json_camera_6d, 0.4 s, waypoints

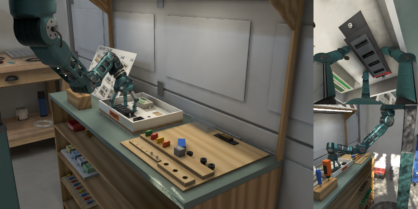R -155 18 1537, 3 95 32, -88 -13 45, 88, tips 0 -53 152, 44 26 152, -46 27 153. Base. Camera 1389, -1 -95 -32
{"arm": {"position": [-0.155, 0.018, 1.537], "rotation": [-0.469, 0.299, -0.831, -0.882, -0.127, 0.453], "gripper": 0.088, "thumb": [0.000, -0.053, 0.152], "index": [0.044, 0.026, 0.152], "middle": [-0.046, 0.027, 0.153]}, "base": [0.000, 0.000, 0.000]}

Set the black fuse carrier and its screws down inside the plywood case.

{"arm": {"position": [-0.155, 0.003, 1.531], "rotation": [-0.469, 0.297, -0.832, -0.883, -0.126, 0.453], "gripper": 0.071, "thumb": [0.000, -0.042, 0.153], "index": [0.035, 0.020, 0.152], "middle": [-0.036, 0.021, 0.153]}, "base": [0.000, 0.000, 0.001]}
